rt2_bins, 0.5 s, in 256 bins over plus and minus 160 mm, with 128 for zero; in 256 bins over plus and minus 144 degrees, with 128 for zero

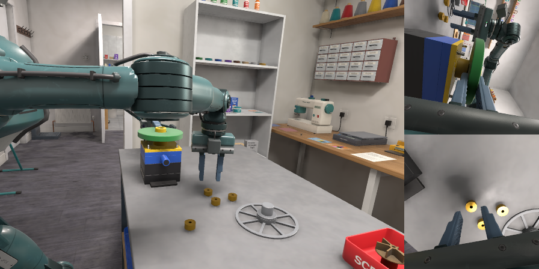R 544 -166 59, -1 0 -100, 90 -43 -1, 35. L 470 61 142, -15 -99 1, 1 0 100, 16. Base. Camera 203 -714 323, 48 85 -22, 88 -48 6

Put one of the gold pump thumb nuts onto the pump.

0 127 127 100 128 128 128 174 128 128 159 128 128 128 223 128 128 128
